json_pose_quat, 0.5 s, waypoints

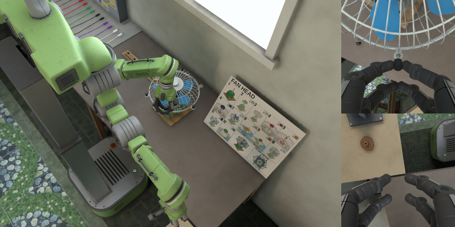R 15 -662 268, 0 0 -100, 13 99 0, 20, tips 19 -18 146, 18 18 147, -18 19 147, -18 -18 147. L 300 -276 209, -18 -10 -98, 51 -86 0, 9, tips 19 12 146, 18 -13 146, -18 -6 143, -18 6 143. Base. Camera -165 -854 1350, 35 40 -84, 75 -66 0
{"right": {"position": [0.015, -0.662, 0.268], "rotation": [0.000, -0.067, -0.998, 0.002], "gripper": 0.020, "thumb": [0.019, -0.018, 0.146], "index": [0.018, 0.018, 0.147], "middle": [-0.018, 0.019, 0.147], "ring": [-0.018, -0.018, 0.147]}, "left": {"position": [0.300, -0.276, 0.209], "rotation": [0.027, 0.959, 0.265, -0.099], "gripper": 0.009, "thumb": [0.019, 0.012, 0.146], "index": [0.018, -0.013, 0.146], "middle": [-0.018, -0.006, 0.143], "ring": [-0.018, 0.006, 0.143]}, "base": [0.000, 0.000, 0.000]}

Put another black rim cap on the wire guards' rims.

{"right": {"middle": [-0.018, 0.018, 0.146], "ring": [-0.018, -0.018, 0.146]}, "left": {"position": [0.300, -0.276, 0.198], "rotation": [0.031, 0.959, 0.264, -0.100], "gripper": 0.000, "thumb": [0.019, -0.001, 0.141], "index": [0.018, 0.006, 0.138], "middle": [-0.018, 0.005, 0.138], "ring": [-0.018, -0.005, 0.138]}}
